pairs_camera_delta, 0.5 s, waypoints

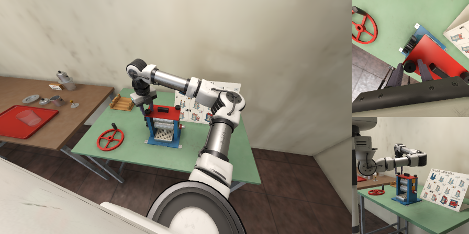R -149 -32 620, 0 68 73, 77 -47 44, 38. Base. Camera 670, 0 -68 -73

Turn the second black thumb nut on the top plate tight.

position x=+0 y=+0 z=+1 rotation rx=+0.0 ry=-8.5 rz=-9.1 grip=-38 | base forward=+1 left=+0 turn_left=+0.0
